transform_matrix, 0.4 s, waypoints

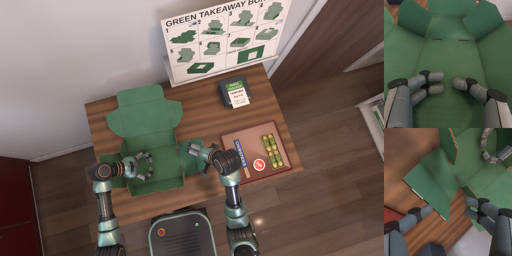R 535 -193 110, 32 32 -89, 43 79 44, 56, tips 0 -36 136, 12 36 137, -12 37 137. L 529 18 13, 1 -74 -67, -100 0 -2, 14, tips 0 16 130, 12 -15 130, -12 -14 129. Base. Camera 418 -143 1147, 21 -4 -98, -20 -98 0
right matrix: -0.843 0.429 0.323 0.535 0.524 0.791 0.317 -0.193 -0.120 0.437 -0.892 0.110; gripper: 0.056; thumb: 0.000 -0.036 0.136; index: 0.012 0.036 0.137; middle: -0.012 0.037 0.137
left matrix: -0.019 -1.000 0.015 0.529 -0.670 0.002 -0.742 0.018 0.742 -0.024 -0.670 0.013; gripper: 0.014; thumb: 0.000 0.016 0.130; index: 0.012 -0.015 0.130; middle: -0.012 -0.014 0.129
base: 0.000 0.000 0.000

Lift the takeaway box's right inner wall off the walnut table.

right matrix: -0.861 0.406 0.307 0.538 0.474 0.859 0.192 -0.163 -0.186 0.311 -0.932 0.123; gripper: 0.055; thumb: 0.000 -0.034 0.136; middle: -0.012 0.038 0.137
left matrix: 0.000 -1.000 -0.004 0.528 -0.670 0.003 -0.743 0.018 0.743 0.003 -0.670 -0.004; gripper: 0.024; thumb: 0.000 0.017 0.130; middle: -0.012 -0.036 0.141
base: 0.000 0.000 0.001
